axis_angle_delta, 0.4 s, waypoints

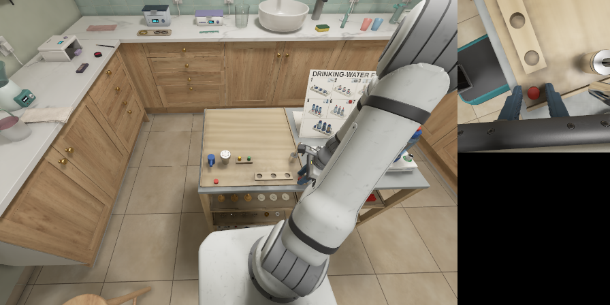R 356 -184 27, 9 25 -96, 94 -35 0, 35. Base. Camera -2 143 702, 60 -6 -80, -10 -100 0

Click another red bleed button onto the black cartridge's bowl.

position: 0.0 0.0 -0.2; rotation: -0.67 -0.68 0.30 0.1; gripper: 1.0
base: 0.0 0.0 0.0
